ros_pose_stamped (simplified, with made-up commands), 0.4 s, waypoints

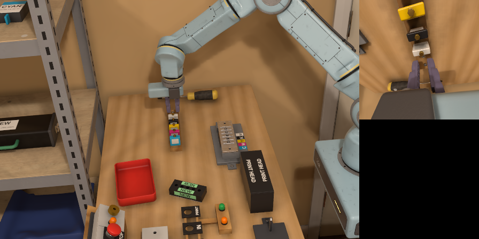R 592 -227 913, 0 0 -100, 100 0 0, 16. Base. Camera 592 1047 1755, -1 -82 -57, -100 5 -7
pose: {position: {x: 0.5922, y: -0.2274, z: 0.9134}, orientation: {x: 0.708, y: 0.706, z: 0.000, w: 0.002}}
gripper: {position: 0.0157}
base: {forward: 0.0000, left: 0.0000, turn_left: 0.000}

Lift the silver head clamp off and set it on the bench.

pose: {position: {x: 0.5295, y: -0.1733, z: 0.9461}, orientation: {x: 0.708, y: 0.706, z: 0.000, w: 0.001}}
gripper: {position: 0.0547}
